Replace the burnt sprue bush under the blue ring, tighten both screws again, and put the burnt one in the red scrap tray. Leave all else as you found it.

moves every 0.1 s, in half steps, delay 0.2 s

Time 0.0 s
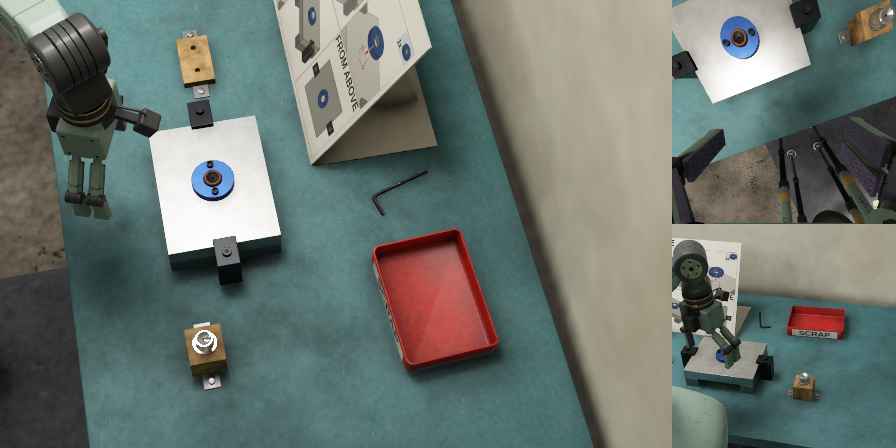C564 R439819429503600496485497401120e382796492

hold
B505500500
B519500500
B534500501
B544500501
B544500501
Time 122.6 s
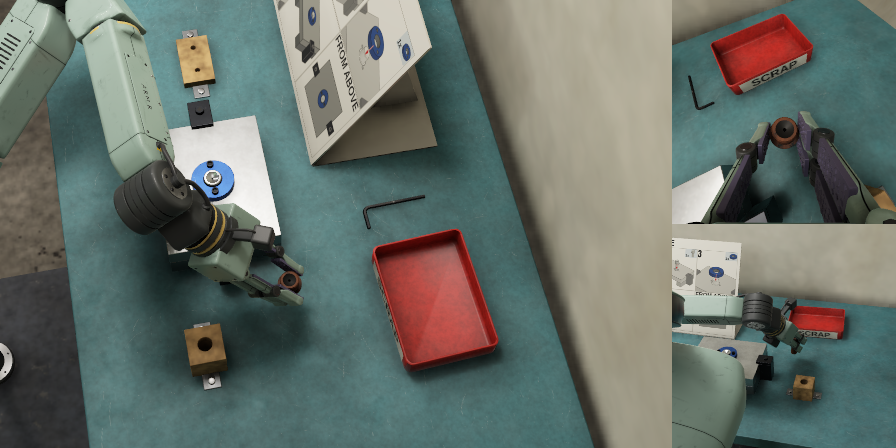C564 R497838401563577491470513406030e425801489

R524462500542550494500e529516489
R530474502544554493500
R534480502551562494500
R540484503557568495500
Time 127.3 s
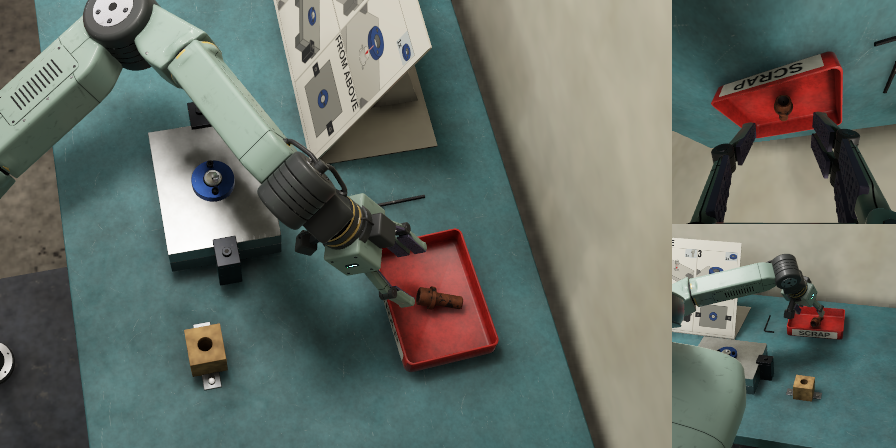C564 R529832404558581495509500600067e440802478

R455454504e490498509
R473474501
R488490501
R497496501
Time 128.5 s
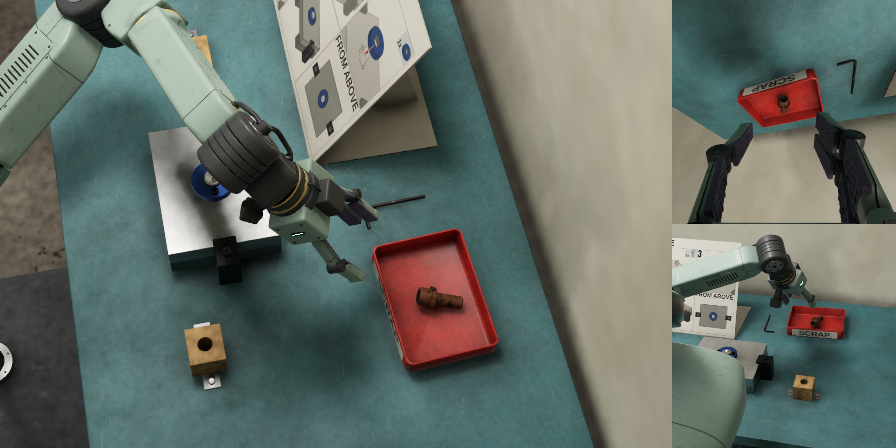C564 R518821405557582495510500600070e436799480

hold
hold
hold
hold
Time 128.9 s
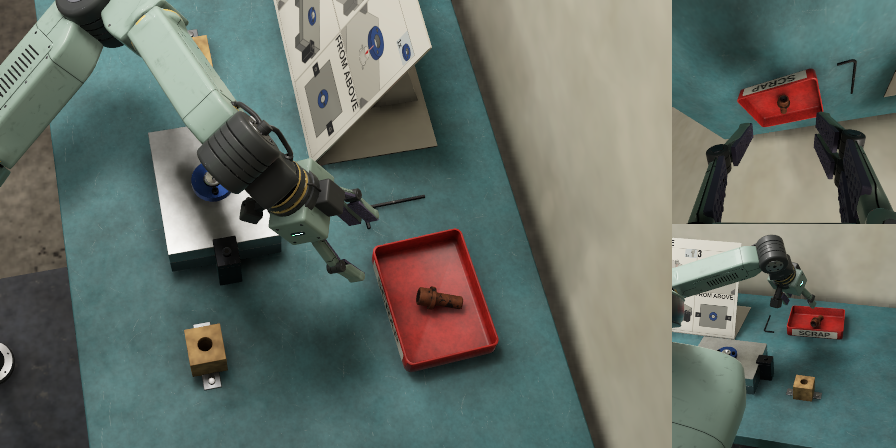C564 R518821405557582495510500600070e436799480

done
